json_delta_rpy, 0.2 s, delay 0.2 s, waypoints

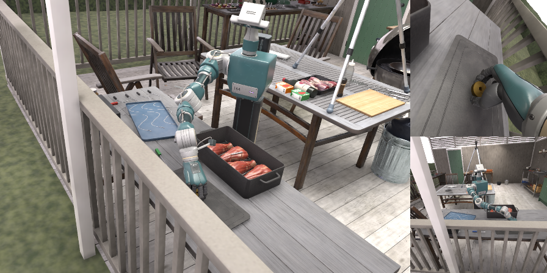R 731 76 27, -2 0 -100, 65 76 -1, 30, tips 15 23 125, 24 68 126, 6 67 126, -10 40 66, -21 39 60. Base. Camera 1690 469 888, -80 -32 -50, -42 90 8

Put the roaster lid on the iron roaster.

{"arm": {"position": {"x": 0.0, "y": -0.2, "z": 0.5}, "rotation": {"roll": -0.1, "pitch": -0.5, "yaw": -0.1}, "grip": 0.12, "thumb": {"thumb_x": 3.2, "thumb_y": 33.7, "thumb_z": -13.0}, "index": {"index_x": -2.6, "index_y": -16.5, "index_z": -6.2}, "middle": {"middle_x": -0.4, "middle_y": -14.1, "middle_z": -7.1}, "ring": {"ring_x": 0.0, "ring_y": 0.0, "ring_z": -4.1}, "little": {"little_x": 0.9, "little_y": 0.0, "little_z": -3.4}}, "base": {"forward": -0.2, "left": 0.4, "turn_left": 0.0}}
